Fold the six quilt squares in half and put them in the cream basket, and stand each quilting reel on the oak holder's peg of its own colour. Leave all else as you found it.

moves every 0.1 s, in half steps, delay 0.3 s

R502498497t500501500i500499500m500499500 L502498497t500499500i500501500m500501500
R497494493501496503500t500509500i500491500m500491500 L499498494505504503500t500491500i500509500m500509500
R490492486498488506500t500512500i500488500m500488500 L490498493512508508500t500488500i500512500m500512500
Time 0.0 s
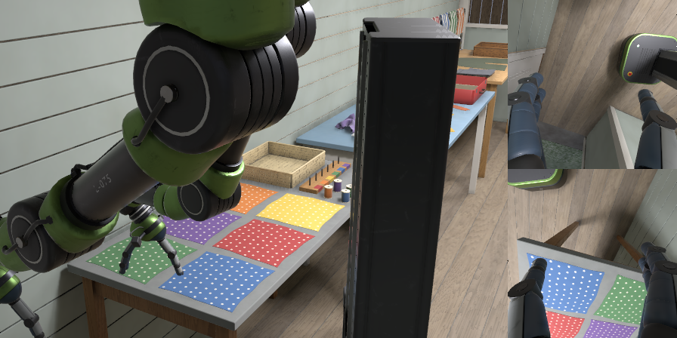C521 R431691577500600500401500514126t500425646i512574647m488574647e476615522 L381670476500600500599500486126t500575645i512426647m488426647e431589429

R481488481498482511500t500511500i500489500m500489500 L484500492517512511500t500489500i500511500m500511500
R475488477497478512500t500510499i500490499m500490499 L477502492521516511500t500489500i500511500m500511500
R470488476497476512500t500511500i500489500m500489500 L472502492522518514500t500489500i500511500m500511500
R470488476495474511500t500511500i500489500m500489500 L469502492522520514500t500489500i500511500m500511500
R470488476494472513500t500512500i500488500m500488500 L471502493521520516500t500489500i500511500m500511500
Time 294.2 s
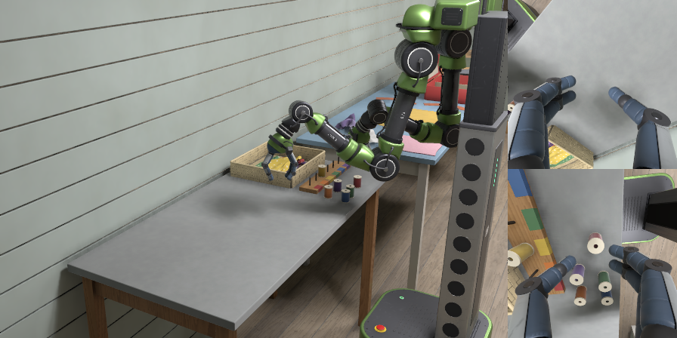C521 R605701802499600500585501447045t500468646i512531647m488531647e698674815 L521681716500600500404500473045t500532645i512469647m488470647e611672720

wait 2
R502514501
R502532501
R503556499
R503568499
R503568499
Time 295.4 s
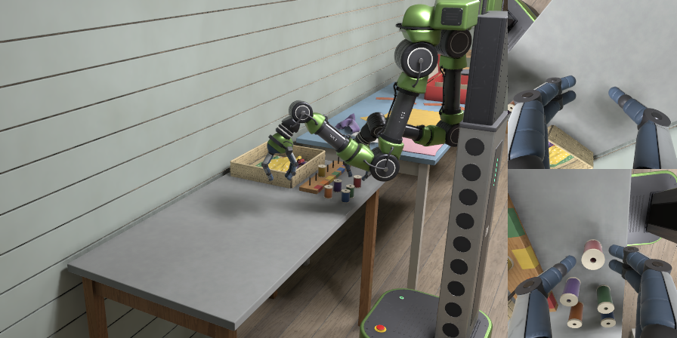C521 R606715801500600500585500447045t500468646i512531647m488531647e702674816 L521681716500600500404500473045t500532645i512469647m488470647e611672719

hold
R503500499
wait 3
Rt500505500i500496500m500496500
Rt500506500i500495500m500495500
Rt500506500i500495500m500495500
Rt500506500i500495500m500495500
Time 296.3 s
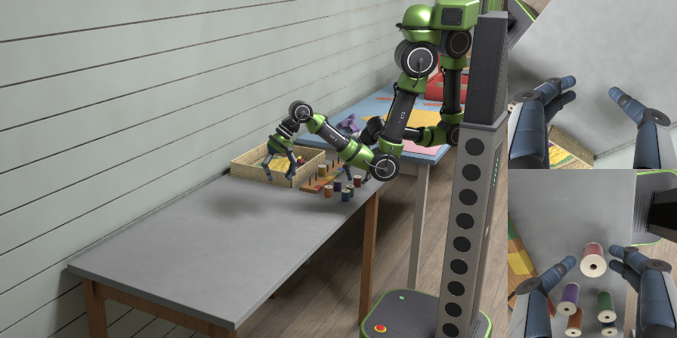C521 R606718801500600500585500447045t500468646i512531647m488531647e703674816 L521682716500600500404500473045t500532645i512469647m488470647e611672720

Rt500506500i500495500m500495500
Rt500506500i500495500m500495500
Rt500506500i500495500m500495500
Rt500501500i500495500m500499500
Rt500502499i500499500
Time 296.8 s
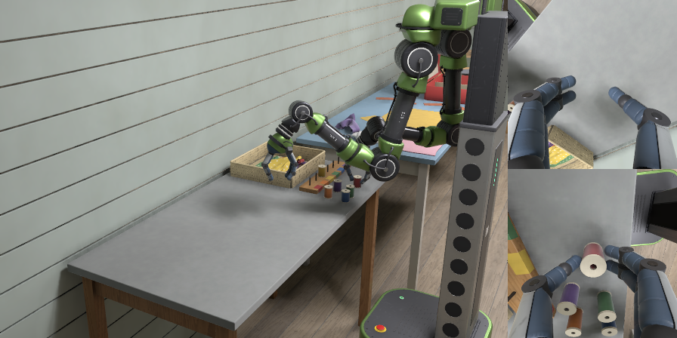C521 R606718801500600500585500447030t500477646i512524647m488524647e703674816 L521681716500600500404500473045t500532645i512469647m488470647e611672720

Rt500507498i500497499m500496499
Rt500511496i500495498m500493498
hold
Ri500493498m500492498
Rt500508498
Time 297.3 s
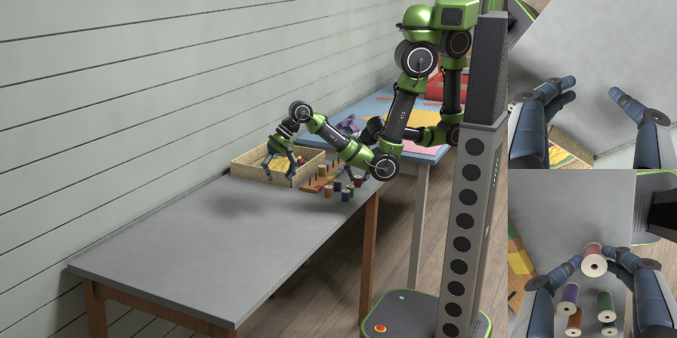C521 R606718801500600500585500447025t500479646i512521647m488522647e703674816 L521681716500600500404500473045t500532645i512469647m488470647e611672720

hold
hold
R502480501
R500460500
R491432499
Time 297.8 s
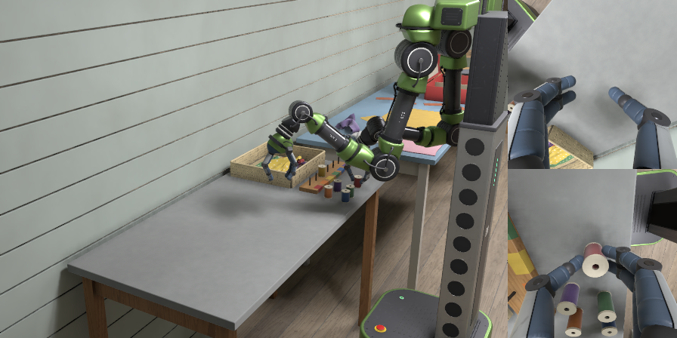C521 R606718801500600500585500447024t500481646i512521647m488522647e703674816 L521682716500600500404500473045t500532645i512469647m488470647e611672720

R479416496
R460418496
R445432493
R433454493
R427472491
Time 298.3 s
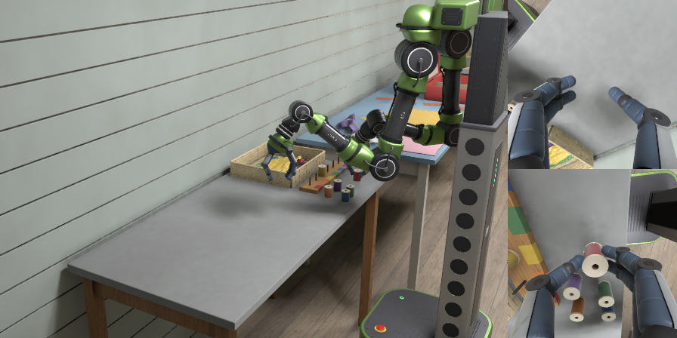C521 R604709801500600500585500447024t500481646i512521647m488522647e700674815 L521681716500600500404500473045t500532645i512469647m488470647e611672720

R422482492
R417488492
R410490492
R404492490
R397492490
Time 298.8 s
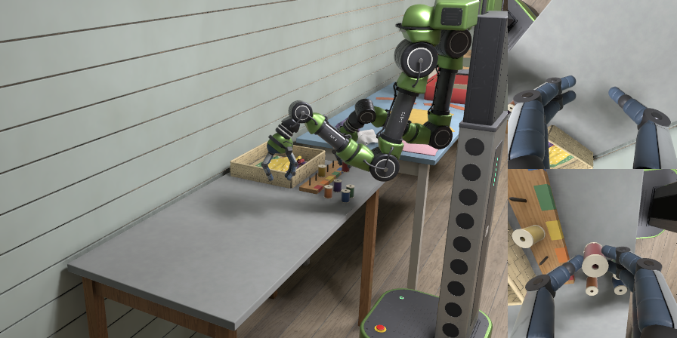C521 R591699799500600500585500447024t500481646i512521647m488522647e684674811 L521682716500600500404500473045t500532645i512469647m488470647e611672719

R395494489
R401494491t500509496i500492497m500491497
R416496491t500511496i500491497m500490497
R438496493
R458498495m500490497
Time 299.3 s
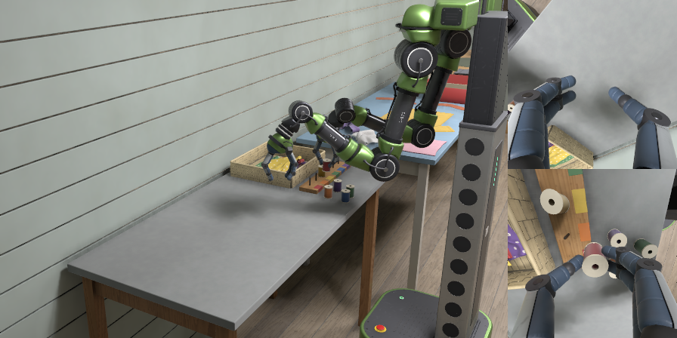C521 R570698797500600500585500447024t500481646i512521647m488522647e664671806 L521682716500600500404500473045t500532645i512469647m488470647e611672719

R479498499
hold
hold
hold
R500506500
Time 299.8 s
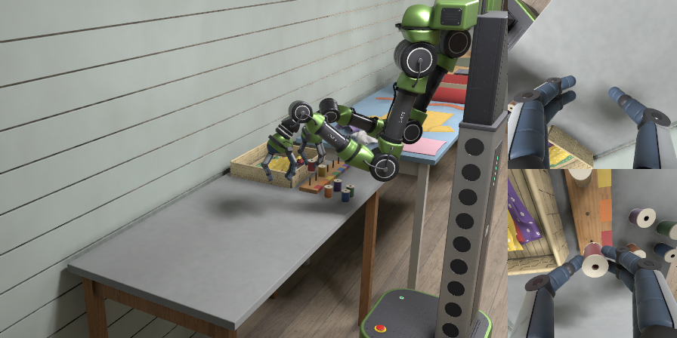C521 R557698796500600500585500447023t500481645i512520646m488522647e653666804 L521682716500600500404500473045t500532645i512469647m488470647e611672719

R500516500
R497524501
R499528502
R500526500
R502522501
R503518499
